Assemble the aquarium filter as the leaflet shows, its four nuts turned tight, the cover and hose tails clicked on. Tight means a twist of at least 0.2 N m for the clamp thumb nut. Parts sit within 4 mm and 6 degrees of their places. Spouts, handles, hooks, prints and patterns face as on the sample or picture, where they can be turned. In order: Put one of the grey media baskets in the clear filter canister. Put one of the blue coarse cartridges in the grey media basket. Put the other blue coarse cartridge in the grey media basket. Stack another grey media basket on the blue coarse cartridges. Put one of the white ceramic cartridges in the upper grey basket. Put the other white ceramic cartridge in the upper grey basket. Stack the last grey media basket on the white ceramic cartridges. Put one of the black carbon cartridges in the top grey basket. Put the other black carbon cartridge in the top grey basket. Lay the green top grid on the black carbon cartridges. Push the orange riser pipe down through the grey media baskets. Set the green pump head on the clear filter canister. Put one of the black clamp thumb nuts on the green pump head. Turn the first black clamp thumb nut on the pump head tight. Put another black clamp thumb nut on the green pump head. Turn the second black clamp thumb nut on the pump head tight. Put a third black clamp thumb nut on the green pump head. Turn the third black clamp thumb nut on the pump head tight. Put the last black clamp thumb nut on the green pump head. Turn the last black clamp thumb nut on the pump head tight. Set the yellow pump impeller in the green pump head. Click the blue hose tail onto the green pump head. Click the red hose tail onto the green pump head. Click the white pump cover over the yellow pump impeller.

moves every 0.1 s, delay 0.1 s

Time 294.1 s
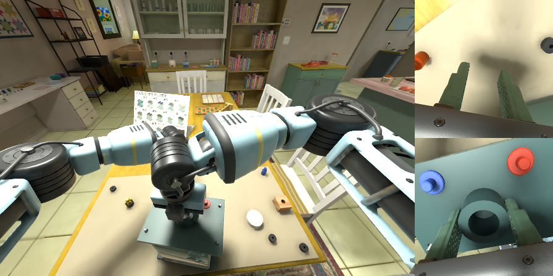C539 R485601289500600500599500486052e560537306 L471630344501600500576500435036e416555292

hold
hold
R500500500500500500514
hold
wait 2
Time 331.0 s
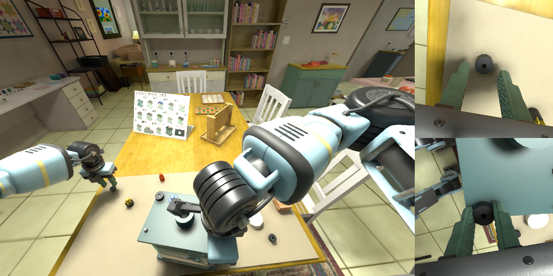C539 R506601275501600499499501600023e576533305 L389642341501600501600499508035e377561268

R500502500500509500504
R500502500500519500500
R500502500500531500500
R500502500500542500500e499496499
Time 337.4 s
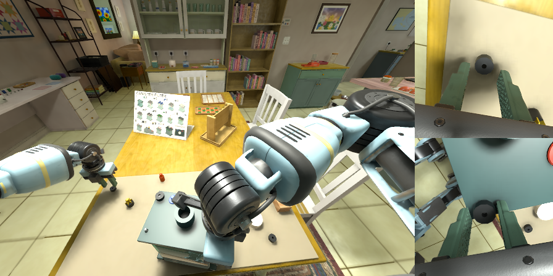C539 R506601274500600499510501600032e576534305 L389642342501600501600499508035e378561268

R500500500500496500500
R500500500500515500500
R500500500500531500495
R500500500500541500500
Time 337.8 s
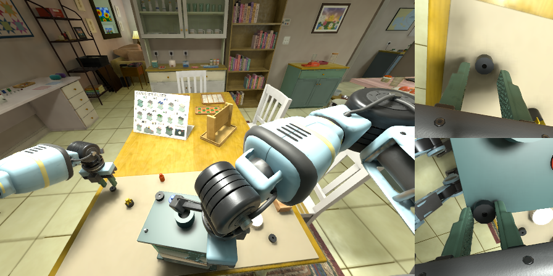C539 R507601274500600499513501599024e576534305 L389642341501600501600499508035e377561268

R500500499500549500495e499494499
R500500499500553500500
R500500500500554500495
R500500500500554500500e498495499
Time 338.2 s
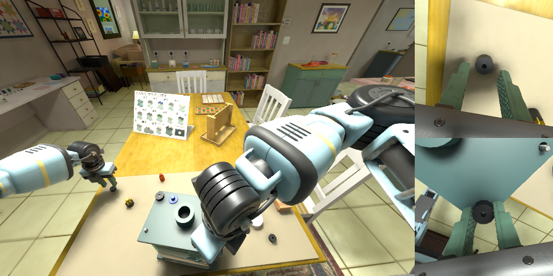C539 R506601274500600499576500565024e576532305 L389642341501600501600499508035e378561268

R500500500500555500500
R501500500500554500500
R501500500500554500500e500494499
R501500500500555500500
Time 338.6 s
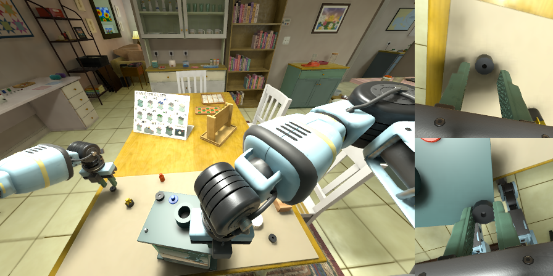C539 R506601274500600499599500489024e576531305 L390642341501600501600499508035e378561268

R501500500500555500500
R501500500500554500500e500494499
R502500500500553500500
R502500500500554500500
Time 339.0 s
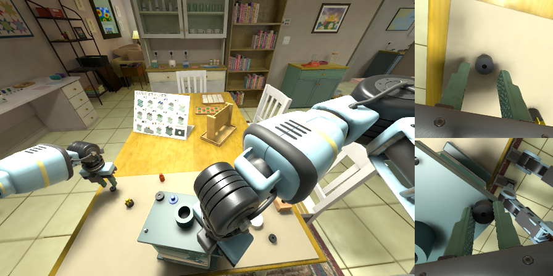C539 R506601274500600499560499420024e575528304 L389642341501600501600499508035e378561268

R502500499500554500500e499492498
R502500499499555499500
R502500499499554499500
R502500499500554500504
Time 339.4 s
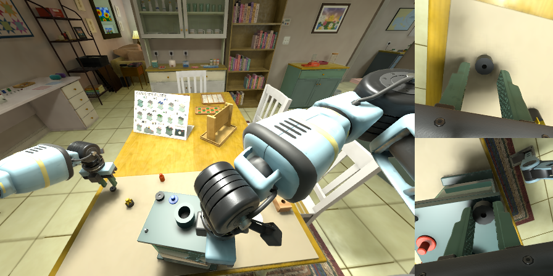C539 R506601274500600499492499400024e575526304 L389642342501600501600499508035e378561268

R502500499500555500500e497492497
R501500499500555499500
R501500498500554500500
R501500498500554500500e497494498
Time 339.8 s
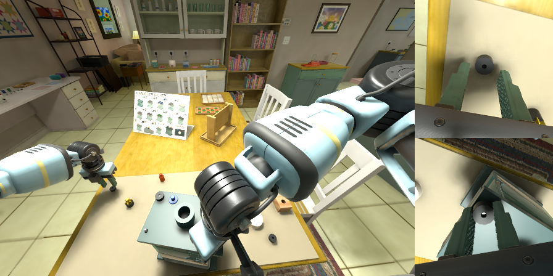C539 R506601274500600500416500446023e575523303 L389642341501600501600499508035e378561268

R501500498499554500500
R501500498499554500500e497492497
R501500498499551500500
R501500498499546500500
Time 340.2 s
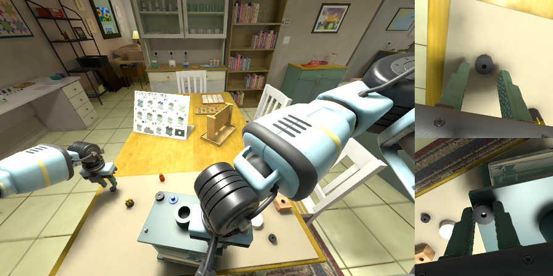C539 R506601275500600500403500524023e574520302 L389642341501600501600499508035e378561268

R501500498499536500500
R501500498499525500500
R501500498499513500500
hold
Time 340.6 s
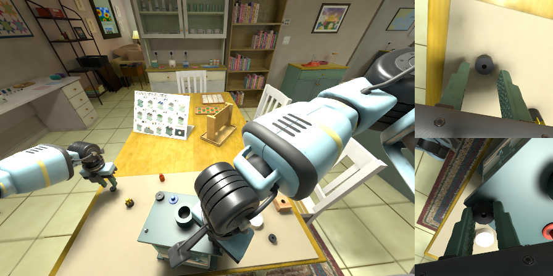C539 R506601275500600499425501566023e573519302 L389642341501600501600499508035e378561268

hold
R501500498499491500510e499498499
R501500498499480500509
R500500499500468500500
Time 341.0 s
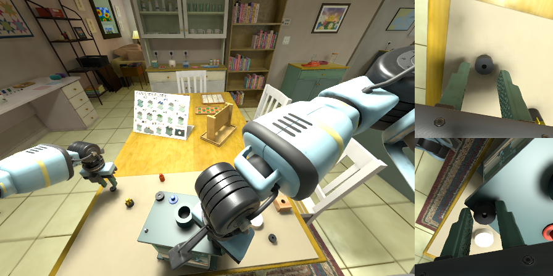C539 R507601274500600499420501560033e573518301 L389642342501600501600499508035e378561268

R500500500500458500500
R500500501500451500500
R500500501500448500500e502507502
R500500500500447500500
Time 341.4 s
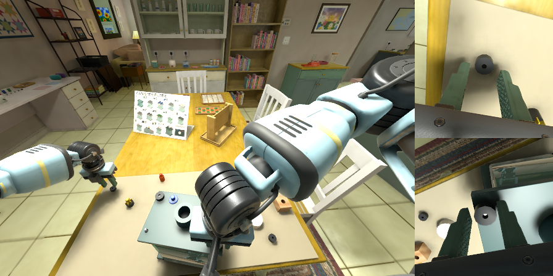C539 R507601274500600499400500499032e574521302 L389642342501600501600499508035e378561268

R500500500500446500500e500505501
R500500500500446500500
R500500500500446500500
R500500500500446500500e500505501
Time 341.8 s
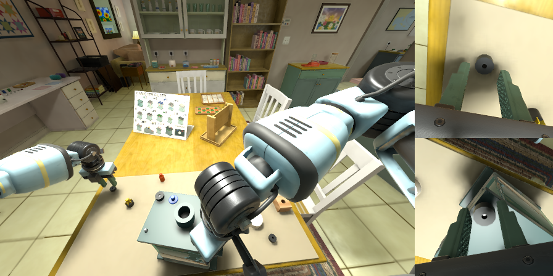C539 R507601274500600499432500427032e575523303 L389642341501600501600499508035e377561268

R500500500500446500500
R500500500500446500500
R500500500500446500500e500505501
R500500500500446500500
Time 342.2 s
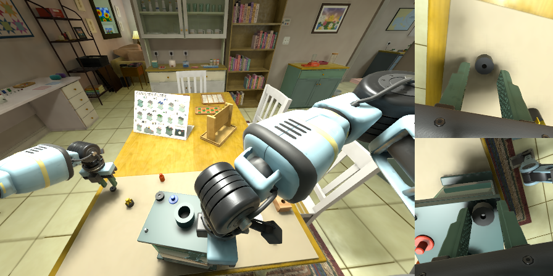C539 R507601274500600499506499400032e575526304 L389642341501600501600499508035e378561268

R500500500500446500500
R500500500500446500500e501504501
R500500500500446500500
R500500500500446500500
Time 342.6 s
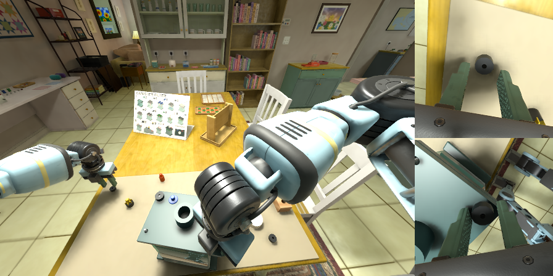C539 R507601274500600499576499436032e575528304 L389642341501600501600499508035e377561268

R500500500500445500500e502504501
R500500500500446500500
R500500500500447500500
R500500500500446500500e499504500
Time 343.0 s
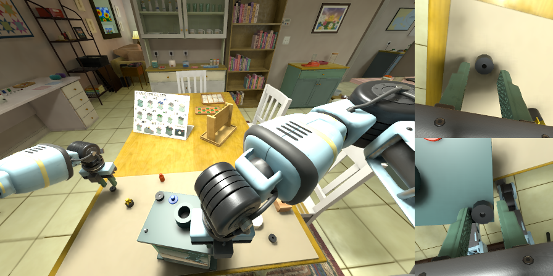C539 R507601274500600499599500511032e576530305 L389642341501600501600499508035e377561268

R500499500500445500500
R500500500500446500500
R500501500500447500500e499503500
R500500500500449500500
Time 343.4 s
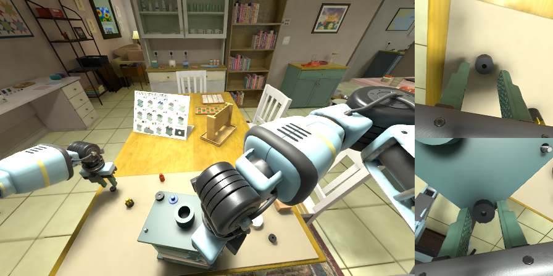C539 R507601274500600499559501580032e576533305 L389642341501600501600499508035e378561268

R500499500500454500500
R500500500500464500500
R500500501500476500495
R500500500500496500500
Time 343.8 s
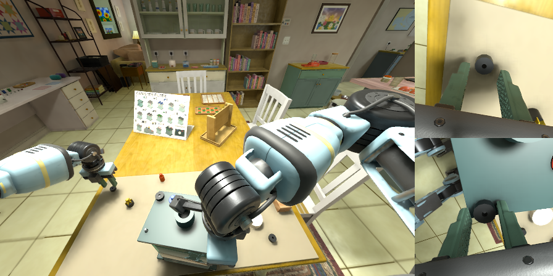C539 R507601274500600499502501600032e577534305 L389642341501600501600499508035e378561268

R500500500500515500495e498496499
R500500500500531500495
R500500499500542500495
R500500499500548500500e498495499
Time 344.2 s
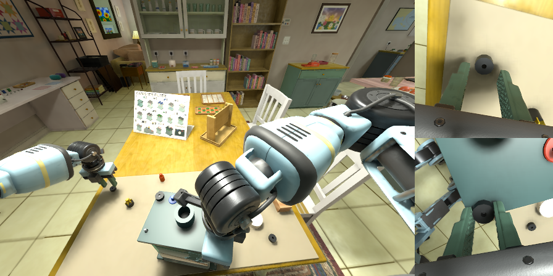C539 R506601274500600499531501595024e577533305 L389642341501600501600499508035e378561268

R500500499500552500495
R500500500500554500500
R500500500500554500500e498495499
R501500500500553500500
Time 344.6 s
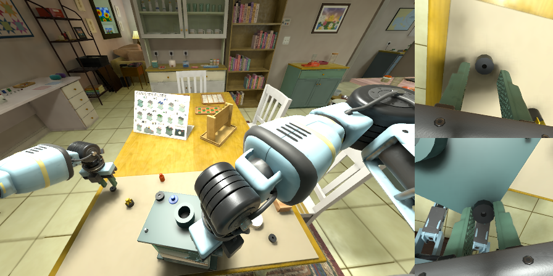C539 R506601274500600499589500546024e576532305 L389642341501600501600499508035e378561268

R501500500500555500500
R501500500499555500500e501495499
R501500500499554500500
R501500500500554500500
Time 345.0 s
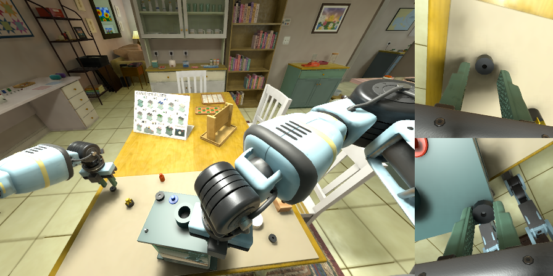C539 R506601274500600499597500477024e576530304 L390642341501600501600499508035e378561268

R501500500500554499500e499494499
R502500500500554499500
R502500500500555499500
R502500499500555499500e499493499
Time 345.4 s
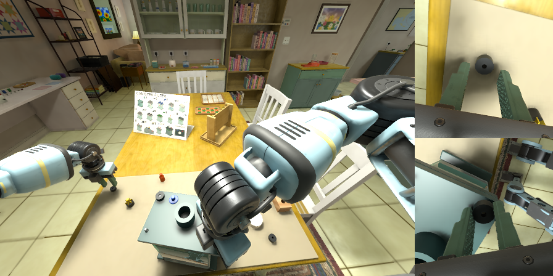C539 R506602275500600499541499409024e576528304 L390642342501600501600499508035e378561269

R502500499500554499500
R502500499500554500500
R502500499500554500500e499492498
R502500499499554499500
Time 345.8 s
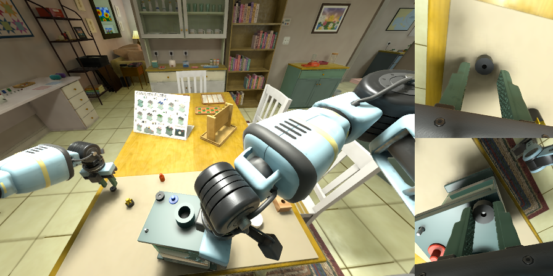C539 R506601275500600500462499408024e575526304 L390642342501600501600499508035e378561268

R502500498499554499500
R502500498500554500504
R502500498500554500500e499493498
R501500498499554500500
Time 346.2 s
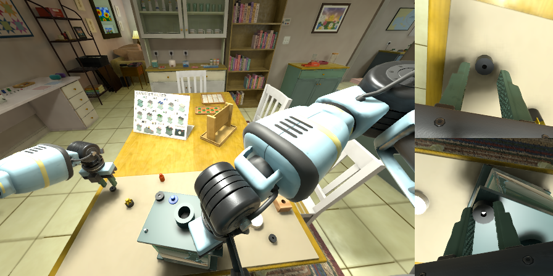C539 R506601274500600500407500464024e575523303 L389642341501600501600499508035e378561268

R501500498499553500500e499492498
R501500498499551500500
R501500498499546500500
R501500498499536500500e498494498
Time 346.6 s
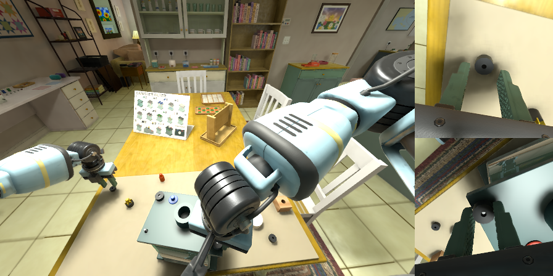C539 R506601275500600500408500540024e574520302 L389642341501600501600499508035e378561268

R501500498499525500500
R500500498499514500500
hold
hold
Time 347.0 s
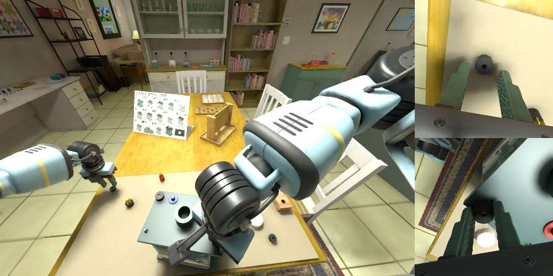C539 R506601275500600499426500567024e573518301 L389642341501600501600499508035e377561268

R500500498500490499510
R500500498500480499508
R500500498499468500500
R500500500499458500500
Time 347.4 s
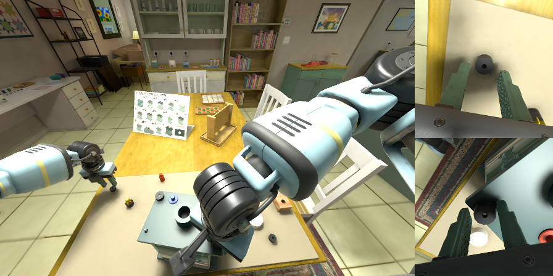C539 R506601274501600500417501556032e573518302 L389642341501600501600499508035e378561268

R500500501500450500500e502506502
R500500500500447500500
R500500500500446500500e503505502
R501500500500446500500
